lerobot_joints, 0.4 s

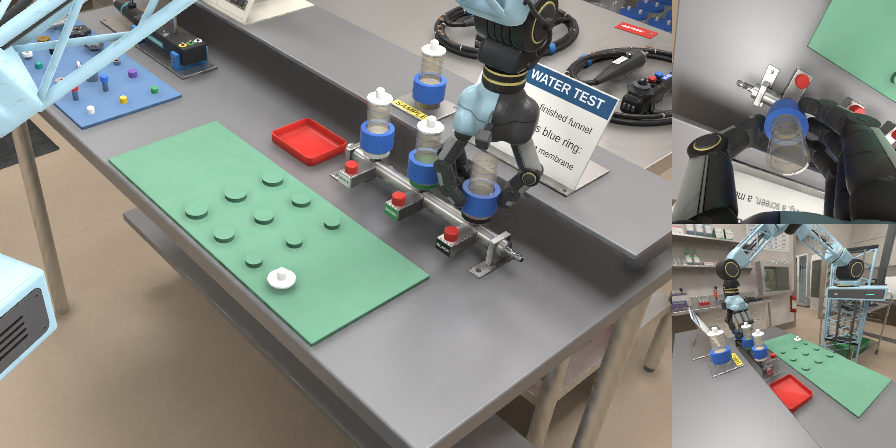R joints 42 54 20 77 -21 52 -107, 753 -408 962, 0 0 -100, 0 100 0, 51, tips 0 -35 176, 30 27 177, 0 39 178, -30 26 176. Torso joints 597. Camera -231 -595 1626, 73 32 -60, 42 -91 4
{"j1.pos": 42.2, "j2.pos": 54.5, "j3.pos": 19.8, "j4.pos": 77.4, "j5.pos": -20.6, "j6.pos": 51.6, "j7.pos": -107.5, "grip.pos": 33, "thumb_x.pos": 0.0, "thumb_y.pos": -34.8, "thumb_z.pos": 175.8, "index_x.pos": 30.3, "index_y.pos": 26.8, "index_z.pos": 176.9, "middle_x.pos": 0.0, "middle_y.pos": 39.1, "middle_z.pos": 178.5, "ring_x.pos": -30.3, "ring_y.pos": 25.7, "ring_z.pos": 176.2, "t1.pos": 596.6}

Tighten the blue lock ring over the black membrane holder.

{"j1.pos": 35.7, "j2.pos": 52.9, "j3.pos": 8.9, "j4.pos": 78.0, "j5.pos": -9.9, "j6.pos": 50.1, "j7.pos": -67.9, "grip.pos": 24, "thumb_x.pos": 0.0, "thumb_y.pos": -20.9, "thumb_z.pos": 172.4, "index_x.pos": 30.3, "index_y.pos": 26.4, "index_z.pos": 176.4, "middle_x.pos": 0.0, "middle_y.pos": 25.9, "middle_z.pos": 176.2, "ring_x.pos": -30.3, "ring_y.pos": 26.4, "ring_z.pos": 176.4, "t1.pos": 596.5}
